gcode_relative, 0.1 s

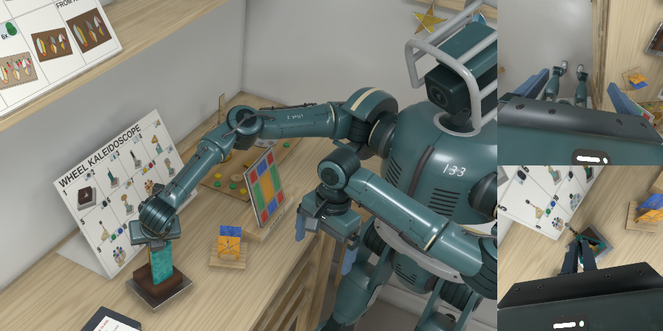R 562 -414 177, -24 -47 -85, -89 46 0, 10. L 415 -31 341, 0 0 -100, 0 -100 0, 110. Base. Camera 1119 415 1145, -58 -55 -60, -72 69 6

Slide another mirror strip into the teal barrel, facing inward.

T1 G91 G1 X0.0 Y0.0 Z3.8 A0.0 B0.0 C0.0 S10.9
